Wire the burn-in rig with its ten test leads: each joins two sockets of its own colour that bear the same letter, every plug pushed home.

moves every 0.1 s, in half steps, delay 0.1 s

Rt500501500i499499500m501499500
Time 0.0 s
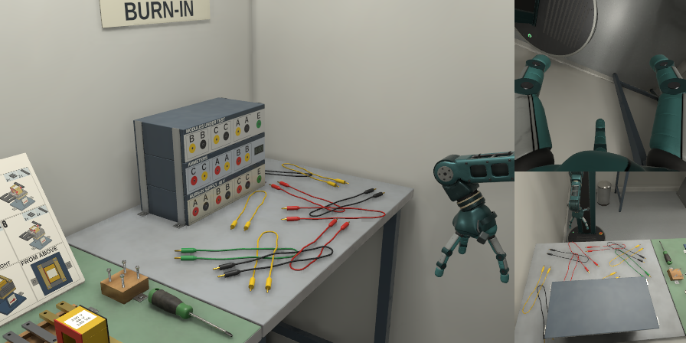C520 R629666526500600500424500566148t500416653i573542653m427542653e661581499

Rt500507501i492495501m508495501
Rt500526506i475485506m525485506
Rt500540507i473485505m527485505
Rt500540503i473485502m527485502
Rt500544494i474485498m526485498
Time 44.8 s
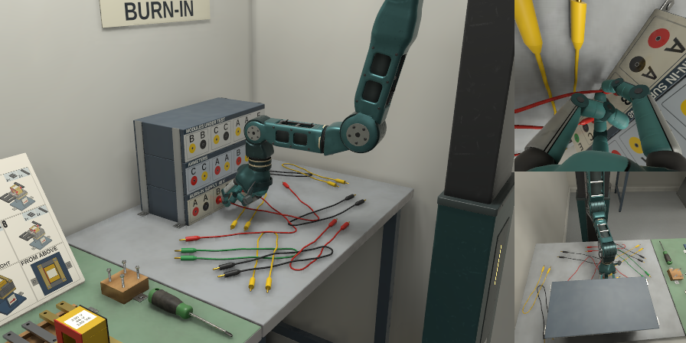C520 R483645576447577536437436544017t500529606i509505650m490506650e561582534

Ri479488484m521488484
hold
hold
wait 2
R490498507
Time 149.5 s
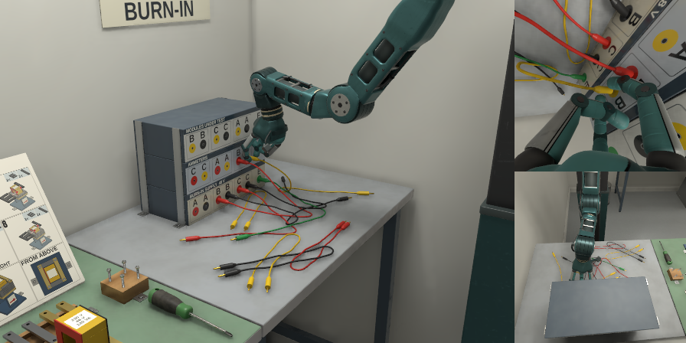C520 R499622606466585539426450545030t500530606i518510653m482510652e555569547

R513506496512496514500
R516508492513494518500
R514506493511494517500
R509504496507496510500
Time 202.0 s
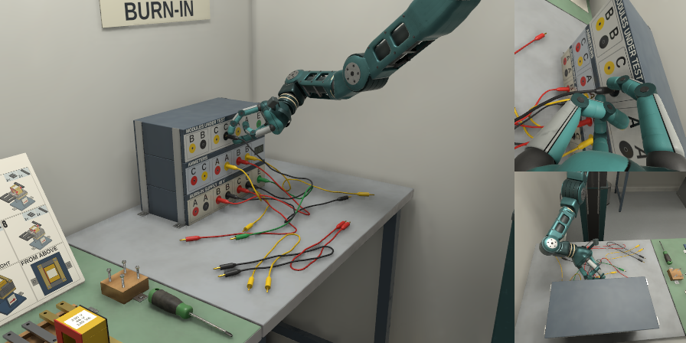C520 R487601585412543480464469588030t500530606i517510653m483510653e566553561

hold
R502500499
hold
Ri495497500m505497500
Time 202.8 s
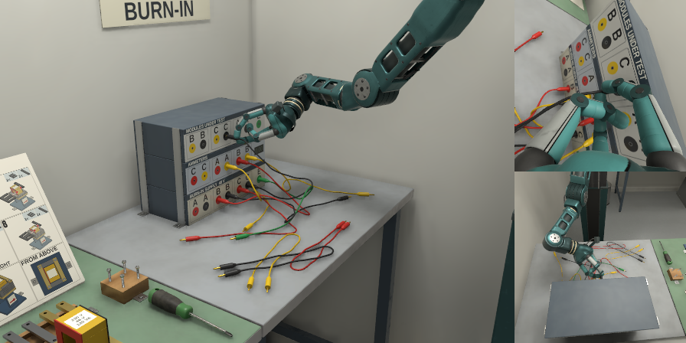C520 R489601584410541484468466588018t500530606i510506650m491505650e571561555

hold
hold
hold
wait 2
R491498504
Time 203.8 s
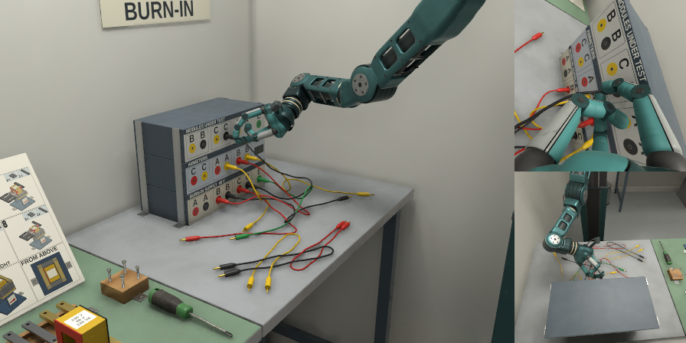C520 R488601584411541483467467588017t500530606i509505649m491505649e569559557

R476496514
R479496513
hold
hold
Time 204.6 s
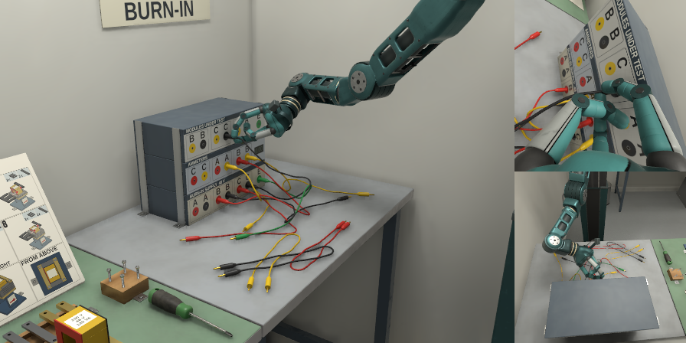C520 R487601585411541483468467588017t500530606i509505649m491505649e569558558

hold
hold
Ri496497495m504498495
Ri511506498m489506498
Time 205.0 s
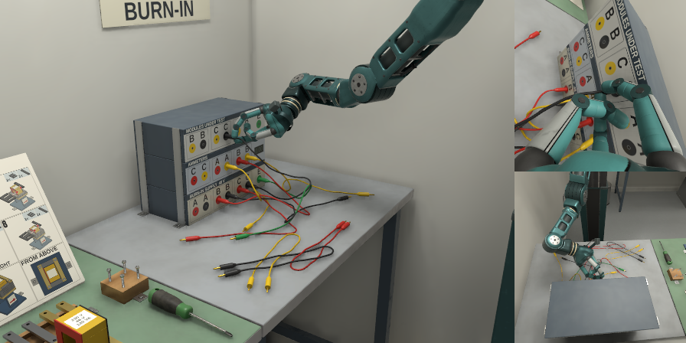C520 R487601585410541483468466588017t500529606i509505649m491505649e569559557

hold
Ri511506498m489506498
Ri507504502m494504502
Ri500500505m499500505
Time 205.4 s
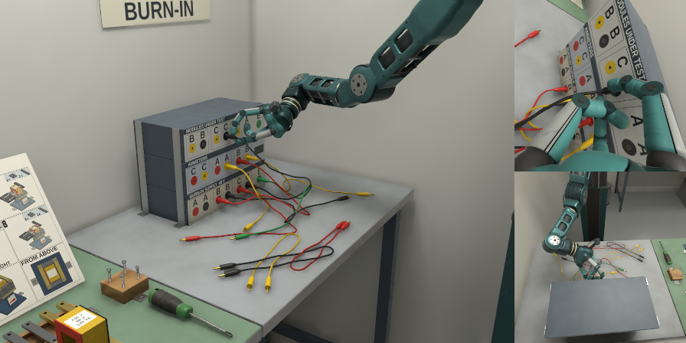C520 R487601585410541484468466588032t500530606i519511646m482511646e569559557

Ri495497504m504498504
Ri495497503m504498503
hold
hold
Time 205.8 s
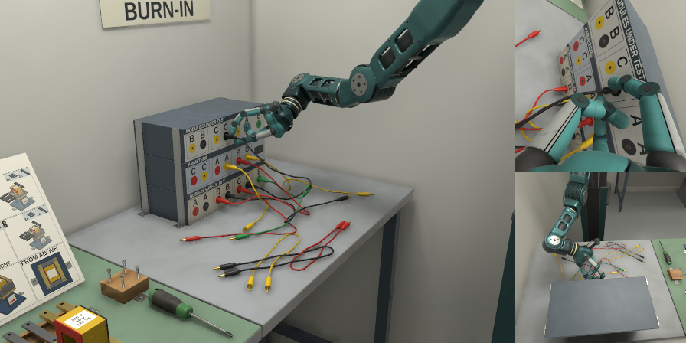C520 R487601585410541483468466588031t500530606i518510651m482510651e569559557

Rm501500501
hold
R504498500502500504500
R525490505510500515500
R546482506519498524500
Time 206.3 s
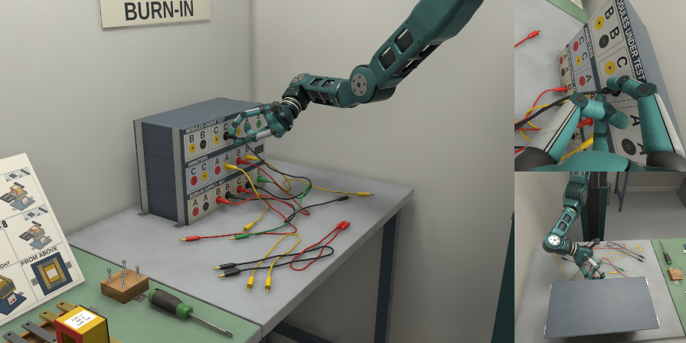C520 R487601585410540484468465588030t500530606i517510652m483510652e570559557

R543474487530488525500
R528474466539480521500
R512490447542474512500
R500508433543470505500
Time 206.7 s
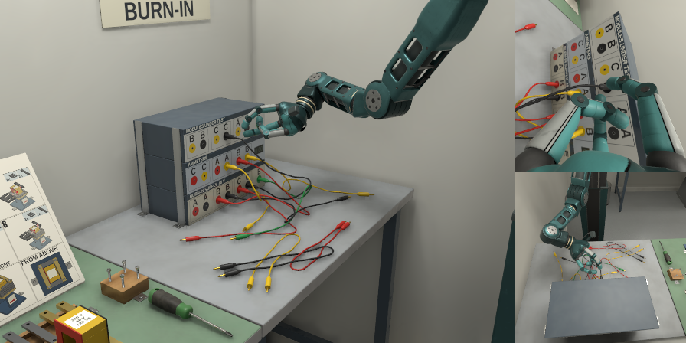C520 R495596583405528483470442576030t500530606i517510652m483510652e578568549

R498514429543470501500
R499516431544470498500
R499518436544470494500
R499522440542470490500
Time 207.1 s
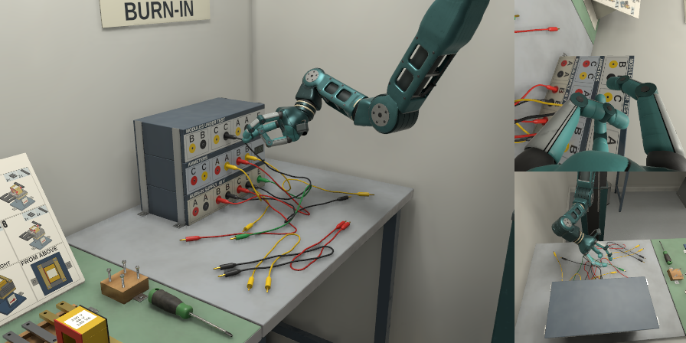C520 R496599568410534472457421544030t500530606i517510652m483510652e579574539

R498532447541470488500
R497542454542470490500
R498550465541470488500
R497558477538470487500
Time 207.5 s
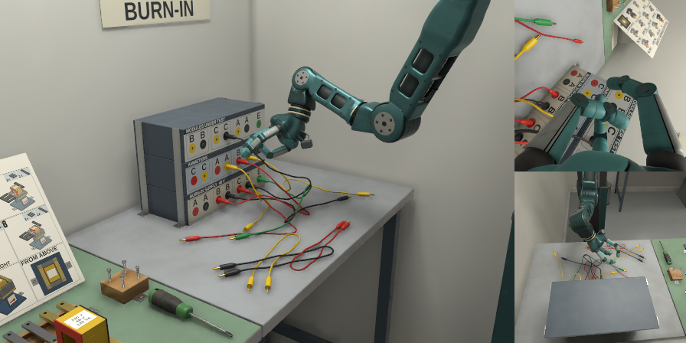C520 R496606556420550466445417506030t500530606i517510652m483510652e578576531

R496566488538468486500
R498570496537466484500
R496576502534464483500
R495584503529464483500
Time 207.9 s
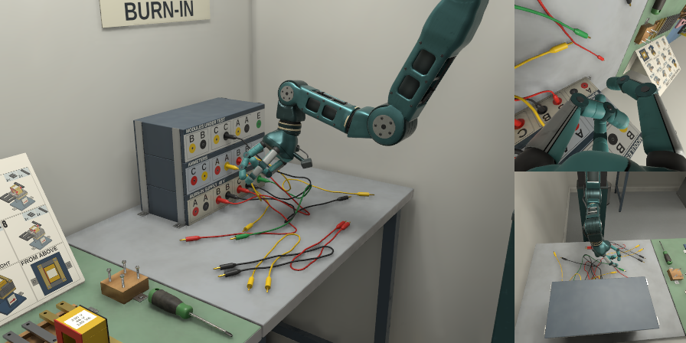C520 R496621552435568465440427468029t500529606i517510652m483510652e575576528

R493580504520468481500
R495572503512474480500
R497556504505482484500
R501540502500492487500
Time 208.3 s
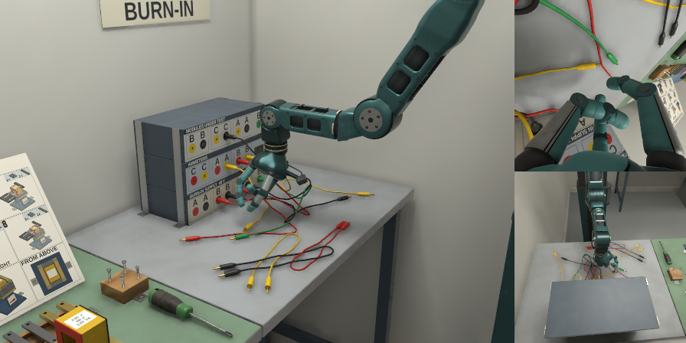C520 R495638553455581463442442443030t500530606i517510652m483510652e566572530

R500520500500498491500
R500506500
hold
hold
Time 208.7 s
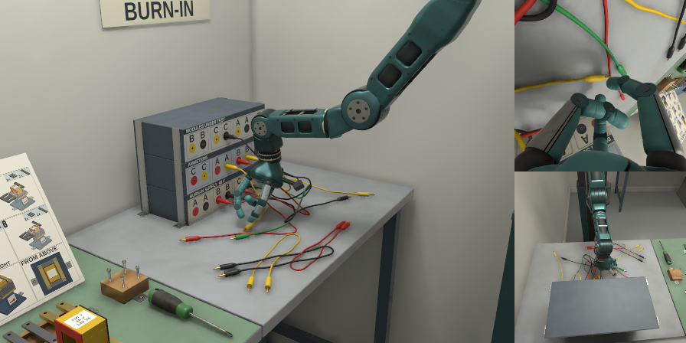C520 R495644553462584461441446440029t500529606i517510652m483510652e561568532

hold
R509516509498502501500
R514532515498506501500
R511528513
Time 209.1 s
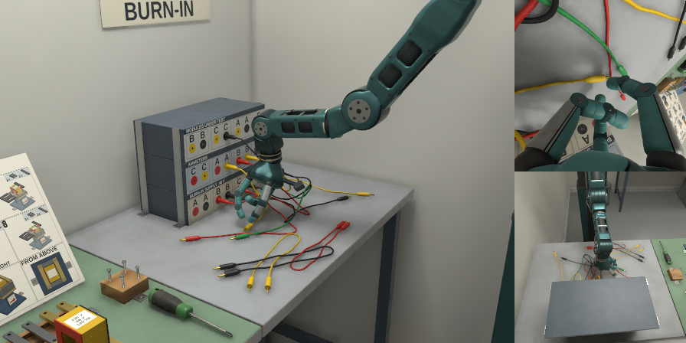C520 R496645554461584461441445441030t500530606i517510652m483510652e562568533

R504518504
R500510500
R498506501
R498502501
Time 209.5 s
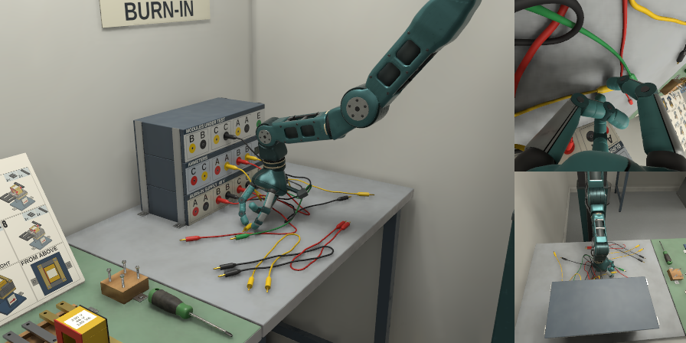C520 R497650555460583462440445442029t500530606i517510652m483510652e561568534

hold
hold
hold
hold
R500498500m499500500
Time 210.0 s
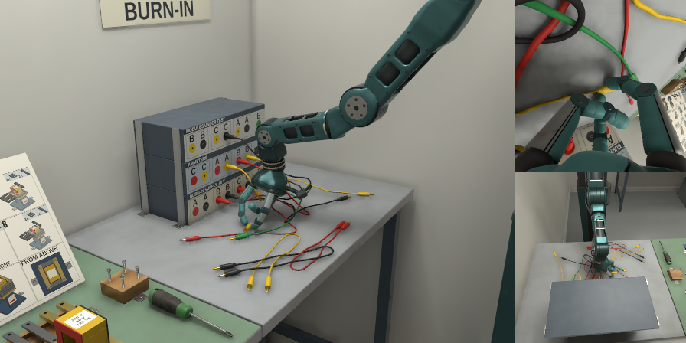C520 R497650555460584462440445442029t500529606i517510652m483510652e561567534

Rm499500501
hold
Rm501500500
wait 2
Ri482490493m518490493
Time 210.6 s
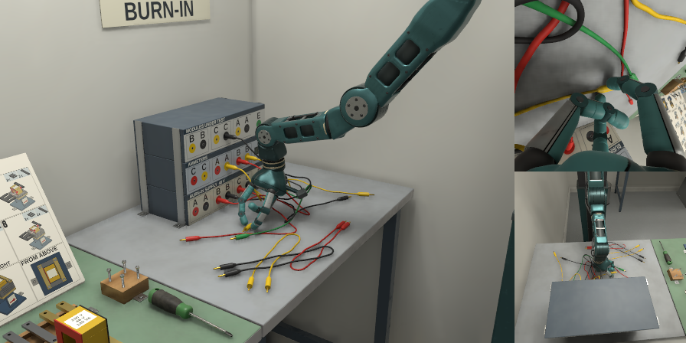C520 R497650555460584462440445442029t500529606i517510652m483510653e561567534

Ri478487486m522487486
Ri479488485m522488485
Ri479488484m521488484
hold
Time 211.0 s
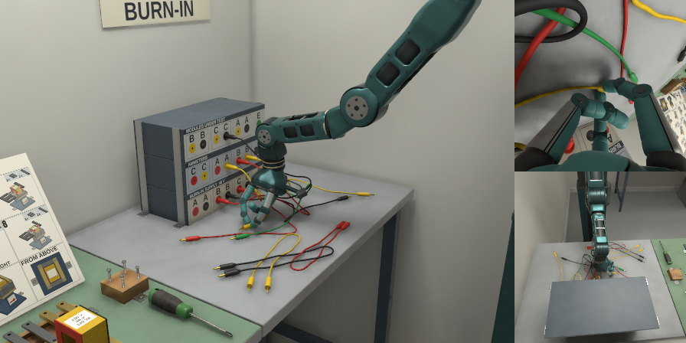C520 R497650555460584462440445442019t500529606i511506650m490506650e561567534

hold
hold
hold
hold
R502478495500502500500
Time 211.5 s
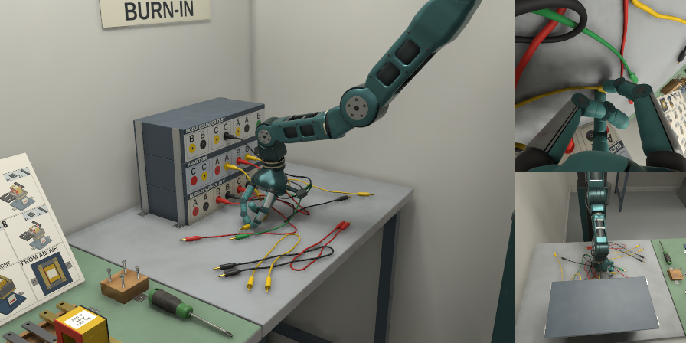C520 R497650555460584462440445442019t500530606i511506650m490506650e561567534

R503452487498508501500
R506432486496522506500
R513422485494536510500
R521420487490542512500
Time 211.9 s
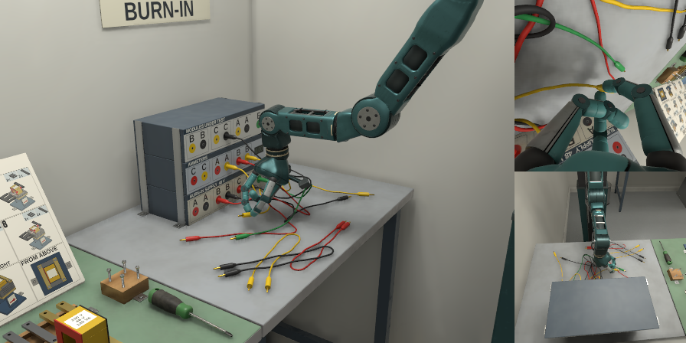C520 R498639553454582466435443450019t500529606i511506650m490506650e567572530

R525422492491544513500
R527428495493538513500
R523436497494530510500
R513462500496516506500
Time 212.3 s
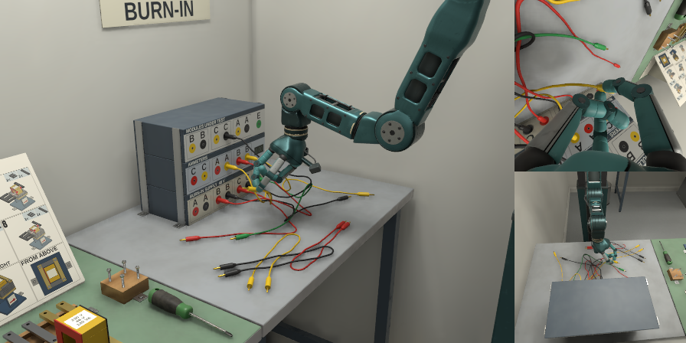C520 R503622552438576478429434474019t500530606i511506650m490506650e579578524

R504488500
R500500500
hold
R498500501
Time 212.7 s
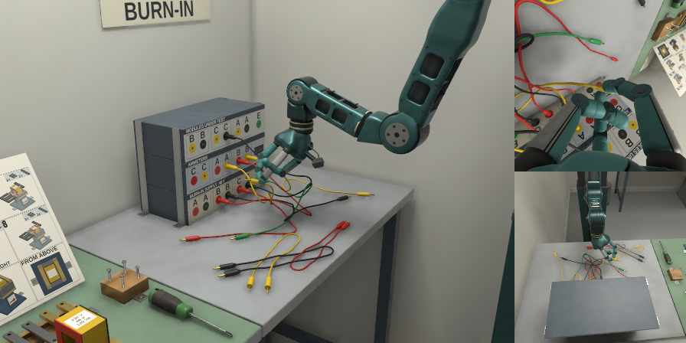C520 R504619552436574480429433478019t500530606i511506650m490506650e581579523

R496500502 B498500500
R492500506 B496500500
R488498508 B493500500
R485498510 B490500500
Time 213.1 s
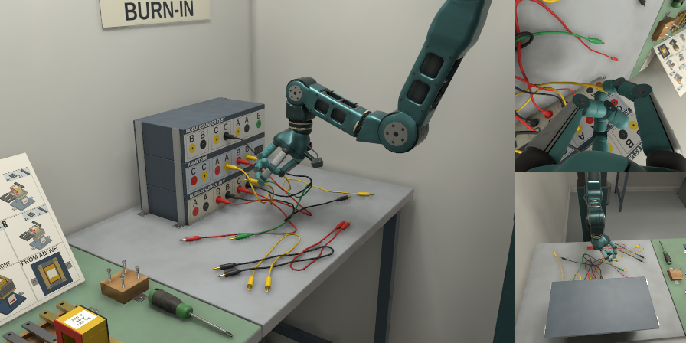C520 R504619552436574480429433478019t500530606i511506650m490506650e581579523

R481498512 B488500500
R480498514 B486500500
R479498515 B486500500
R479500515 B486500500
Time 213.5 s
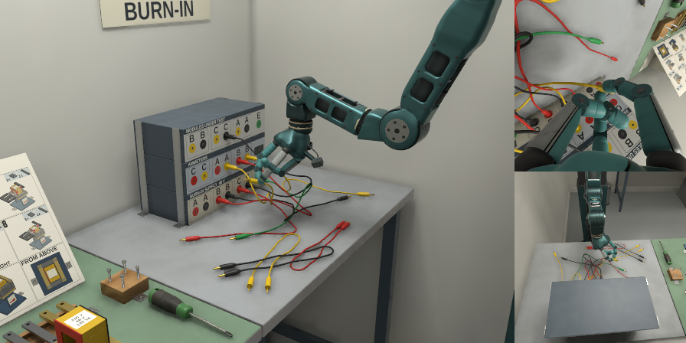C520 R504619552436574480429433478019t500530606i511506650m490506650e581577523

R479500515 B487500500
R482500513 B488500500
R486500512 B491500500
R488500508 B493500500
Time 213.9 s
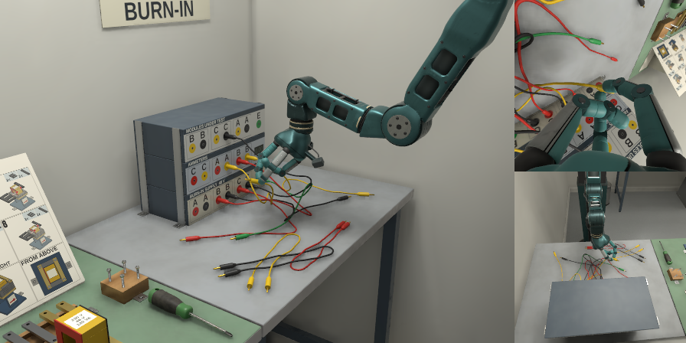C520 R504619552436574480429433478019t500529606i511506650m490506650e582575522

hold
R496500502
hold
hold
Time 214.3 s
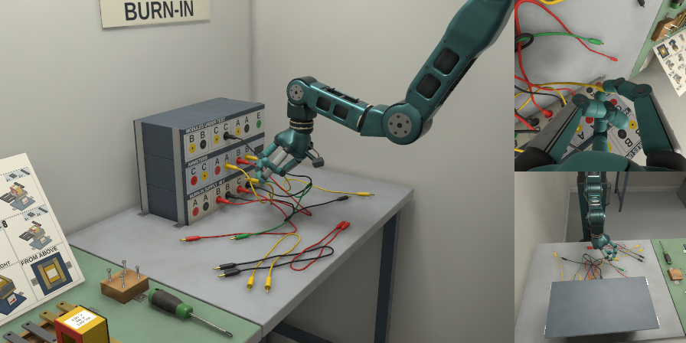C520 R504619552436574480429433478019t500530606i511506650m490506650e582574522

hold
hold
R497502499495500521500
R493506499489500541500
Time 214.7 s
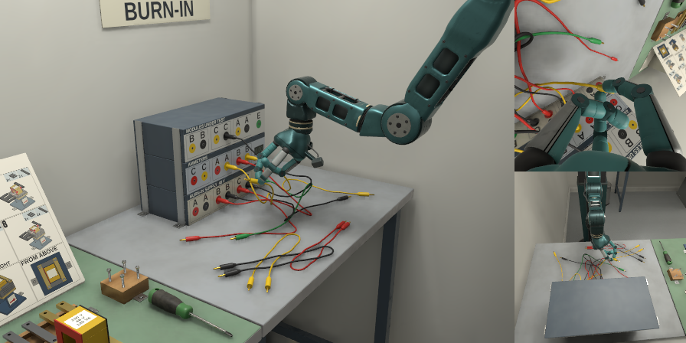C520 R503619552434573480431431478019t500530606i511506650m490506650e582574522

R492502502488502548500
R489496505491502549500
R484492508494502550500
R479486511494502550500
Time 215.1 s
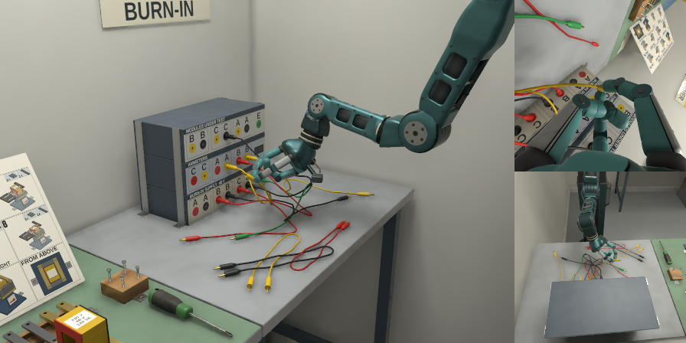C520 R500618552413543476460410485019t500530606i511506650m490506650e591578520

R476478514495504547500
R472470521498508546500
R470458529501514547500
R467444537505518547500
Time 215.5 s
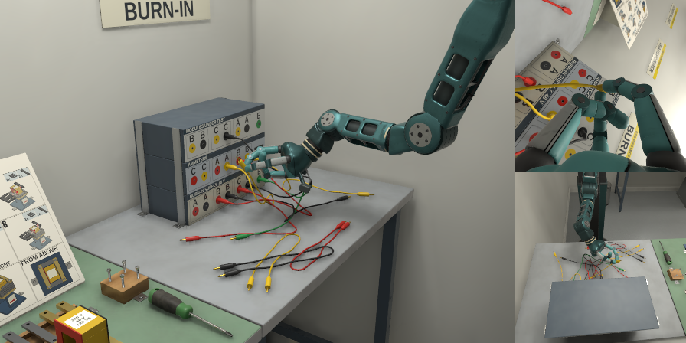C520 R494611556403509479494401488019t500530606i511506650m490506650e595579519

R466436544511522539500
R468434547513528529500
R480436555516534519500
R494442564521540510500
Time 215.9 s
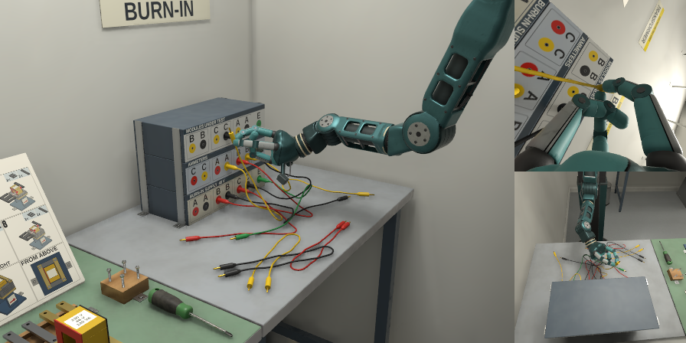C520 R487597567401483497517404479019t500529606i511506650m490506650e594579520

R507452568520542504500
R516464568516544501500
R522482561507546492500
R526496552501544484500
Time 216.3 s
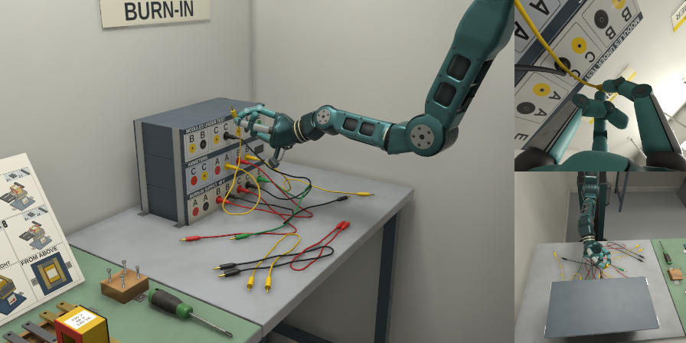C520 R489587583405480525509408461019t500530606i511506650m490506650e594579517

R527500545494542479500
R525502537489540474500
R522504527485538470500
R517508516479534468500
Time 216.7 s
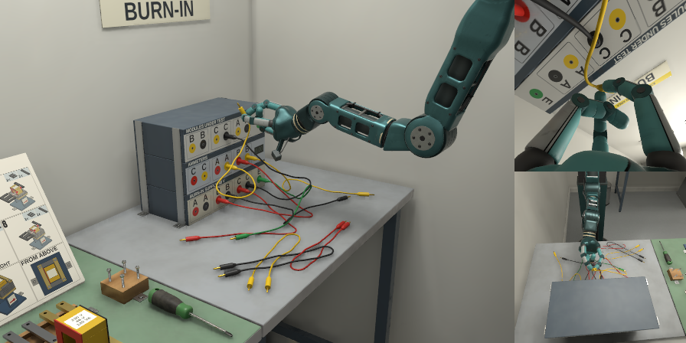C520 R495588592415499553481407468019t500530606i511506650m490506650e593579516

R513512507477532467500
R508516503475528468500
R507518501472526467500
R506520499472524467500
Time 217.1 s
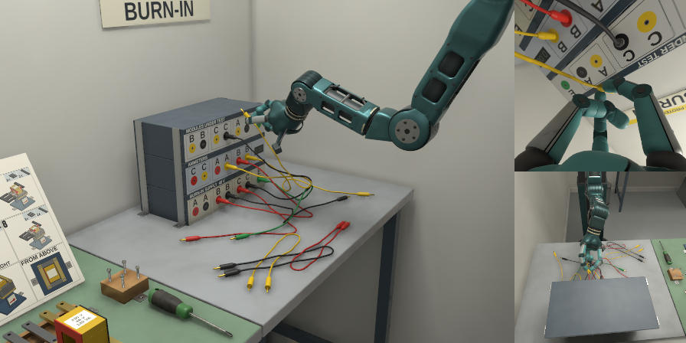C520 R498592594433529568454412491019t500530606i511506650m490506650e585576518

R503520496472522467500
R499520498471520465500
R497518499471520465500
R493516499470518466500
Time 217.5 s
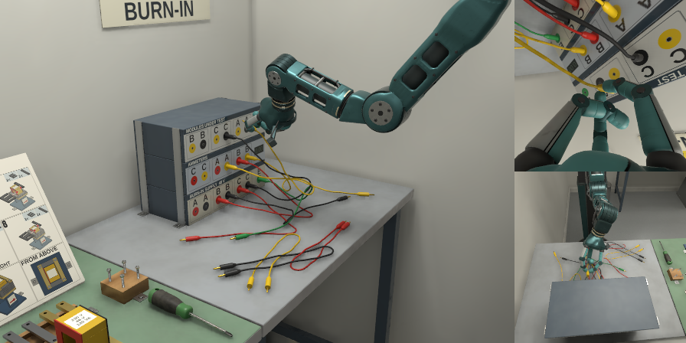C520 R500597594455557569434427518019t500530606i511506650m490506650e571568524

R491514500470516468500
R489512501474516471500
R494508501482512478500
hold
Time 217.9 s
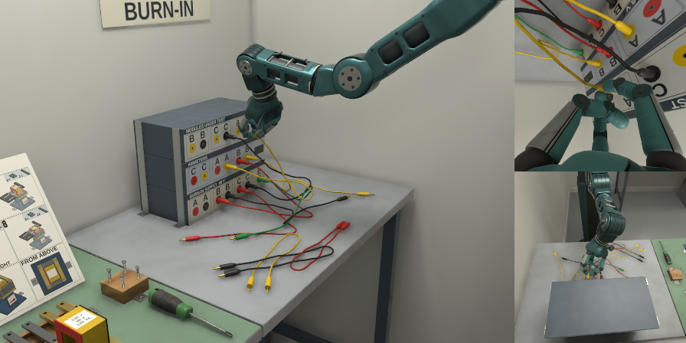C520 R498600594479578559423449539019t500529606i511506650m490506650e556551533

R504502498496500497500
hold
hold
hold
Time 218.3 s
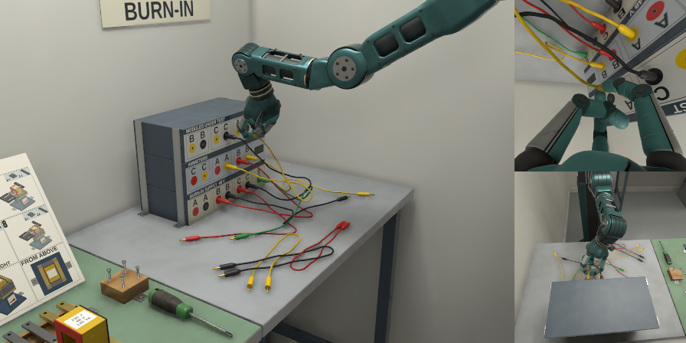C520 R499601593482580558422453541019t500530606i511506650m490506650e553546535

R503502496
R506500495498500501500
R502498499487500504500
R495494507475502508500
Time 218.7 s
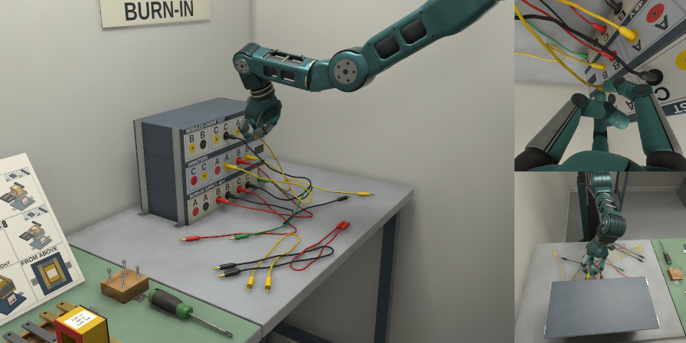C520 R499601593481581556422453542019t500530606i511506650m490506650e553547534

R495494507481502507500
hold
hold
hold
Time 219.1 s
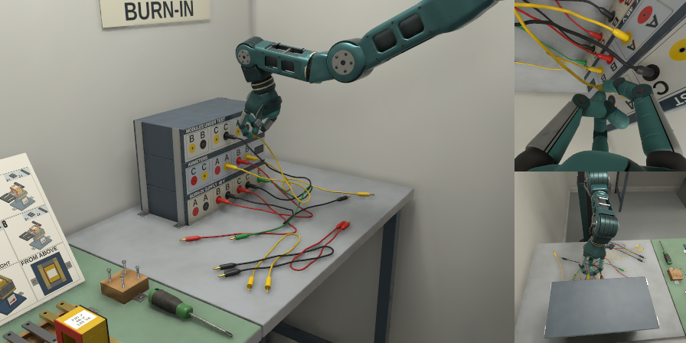C520 R498600594479586547425455548019t500530606i511506650m490506650e553543539

hold
hold
R497500504
R496502504
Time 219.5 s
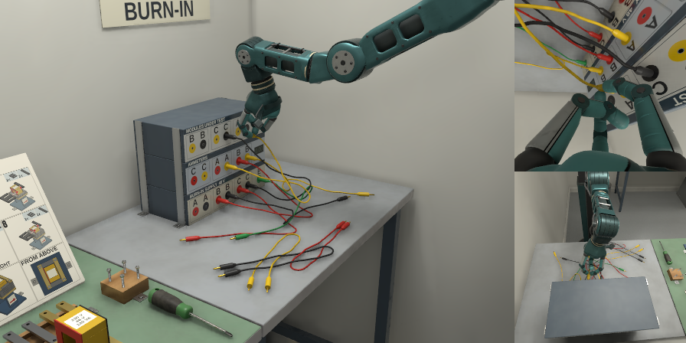C520 R498600593479585547425455548019t500530606i511506650m490506650e553543539

R495500503
hold
hold
hold
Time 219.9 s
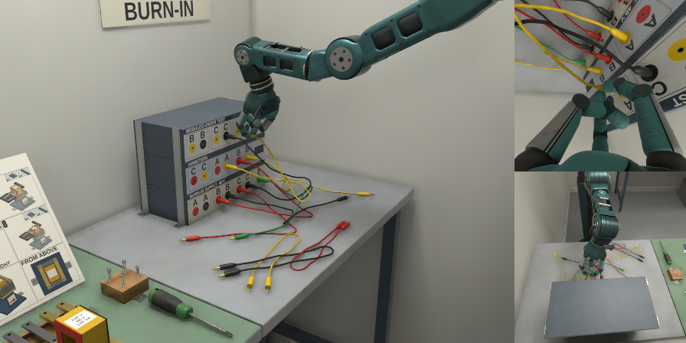C520 R497600594479585547425455548019t500529606i511506650m490506650e552542539

hold
R499500503501500502500
R497500504
R495500503503500501500
R495500503
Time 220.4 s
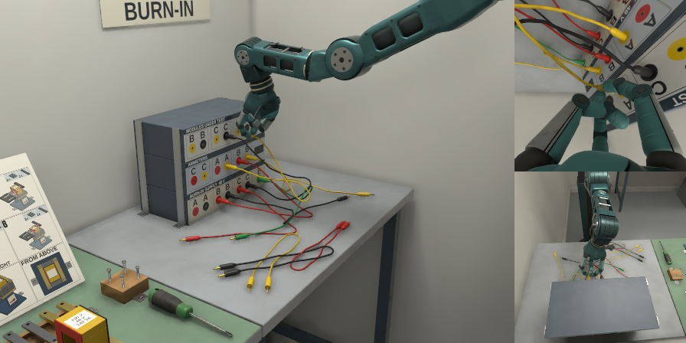C520 R497600594478585548425454548019t500530606i511506650m490506650e552542539

R496498502500500500500
R498496501
R500494500
R499494498
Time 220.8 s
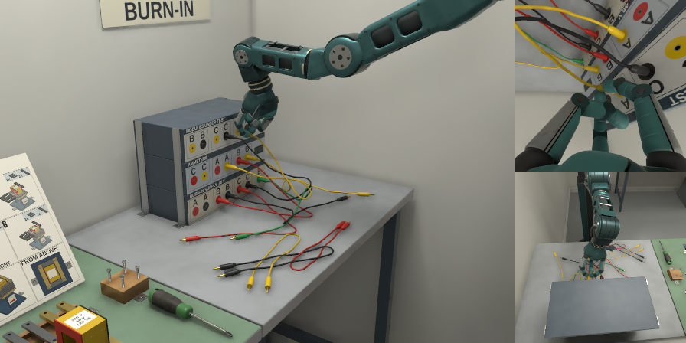C520 R496600595478585548425453547019t500529606i511506650m490506650e551541540

R499496498
R497496499
hold
hold
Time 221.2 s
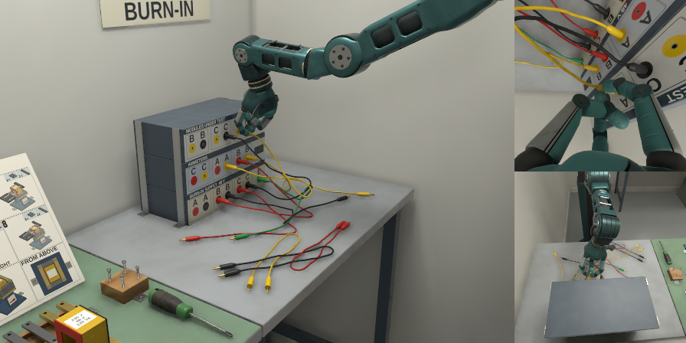C520 R496599594478585548425454547019t500530606i511506650m490506650e551540539

hold
hold
R496498504
R492498506
R488498508
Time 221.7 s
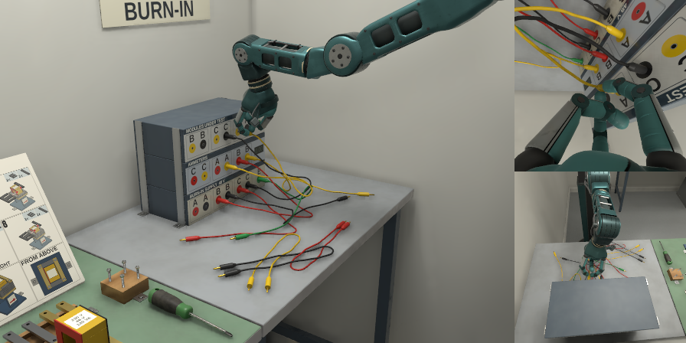C520 R496599594478585548425454547019t500530606i511506650m490506650e551540540

R485498510
hold
R497504504
hold
